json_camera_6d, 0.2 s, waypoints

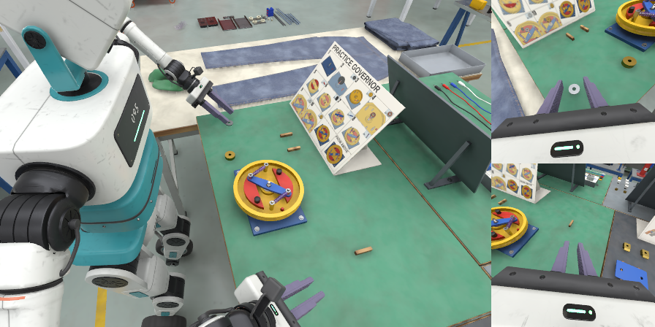R 135 258 539, 67 6 74, 54 64 -55, 21. L -73 -195 1075, 73 59 35, -29 73 -62, 52. Base. Camera 735, 0 -65 -76
{"right": {"position": [0.135, 0.258, 0.539], "rotation": [0.502, -0.768, -0.398, 0.542, 0.638, -0.547], "gripper": 0.021}, "left": {"position": [-0.073, -0.195, 1.075], "rotation": [0.616, -0.359, -0.701, -0.286, 0.727, -0.624], "gripper": 0.052}, "base": [0.000, 0.000, 0.000]}

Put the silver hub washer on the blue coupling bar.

{"right": {"position": [0.135, 0.258, 0.539], "rotation": [0.502, -0.768, -0.398, 0.542, 0.638, -0.547], "gripper": 0.021}, "left": {"position": [-0.069, -0.185, 1.085], "rotation": [0.618, -0.356, -0.701, -0.280, 0.734, -0.619], "gripper": 0.052}, "base": [0.000, 0.000, 0.000]}
